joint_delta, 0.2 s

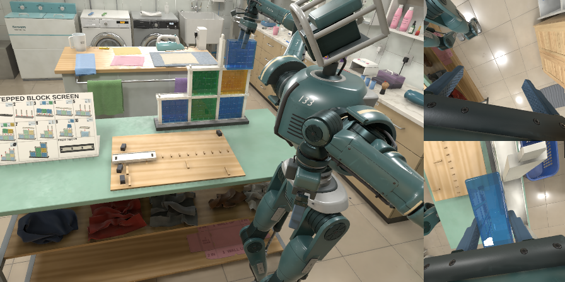R joints 56 138 -61 69 -58 97 -60, 48 -712 473, 21 1 -98, 4 -100 -1, 50. L joints 124 88 -94 144 -65 106 -156, 238 301 374, 0 0 -100, 57 82 0, 110. Torso joints 480. Base. Camera 588 738 855, -24 -81 -53, -97 24 7

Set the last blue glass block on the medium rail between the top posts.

R492488503476495499488490 L499504499500498500496500 B500500500
